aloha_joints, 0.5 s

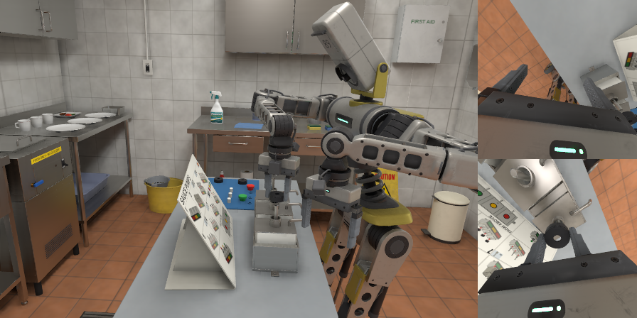R joints 97 -8 -96 84 -82 84 -145, 357 125 219, 0 0 -100, -83 56 0, 46. L joints 124 93 -119 126 -88 95 66, 309 380 233, 1 0 -100, 55 -84 0, 110. Torso joints 466. Base. Camera 629 1033 607, -16 -94 -29, -99 16 2
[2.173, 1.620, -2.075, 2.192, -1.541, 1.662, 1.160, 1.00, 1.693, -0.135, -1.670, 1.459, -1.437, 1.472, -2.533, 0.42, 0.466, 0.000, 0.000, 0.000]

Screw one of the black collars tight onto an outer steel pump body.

[2.173, 1.620, -2.075, 2.191, -1.540, 1.661, 1.159, 1.00, 1.679, -0.151, -1.679, 1.447, -1.451, 1.457, -2.549, 0.34, 0.466, 0.000, 0.000, 0.000]
